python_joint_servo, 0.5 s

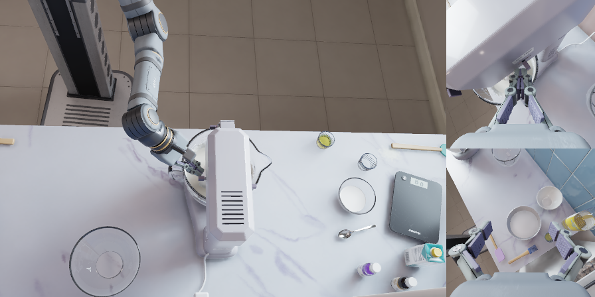R joints 41 22 73 56 -100 125, 633 -239 1143, 24 59 -77, 88 -48 -9, 106. L joints 22 26 86 -12 -94 -131, 553 506 1061, 17 60 -78, 86 -48 -18, 0. Torso joints 881. Camera 910 464 2082, -38 10 -92, -4 99 12
right.servo_j([0.711, 0.378, 1.269, 0.980, -1.738, 2.183])
right.gripper.move(0.106)
left.servo_j([0.380, 0.447, 1.500, -0.207, -1.632, -2.295])
left.gripper.move(0.000)
torso.move(0.881)

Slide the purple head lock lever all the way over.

right.servo_j([0.713, 0.378, 1.267, 0.980, -1.738, 2.182])
left.servo_j([0.426, 0.425, 1.441, -0.231, -1.604, -2.307])
